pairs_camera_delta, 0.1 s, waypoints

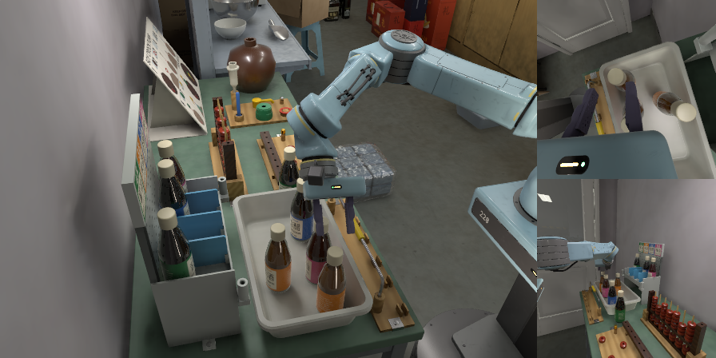R 96 87 751, 7 99 -11, -100 7 -6, 42. Base. Camera 726, -2 -79 -61

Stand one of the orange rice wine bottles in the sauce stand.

position x=+0 y=+2 z=+0 | base forward=+0 left=+0 turn_left=+0.0
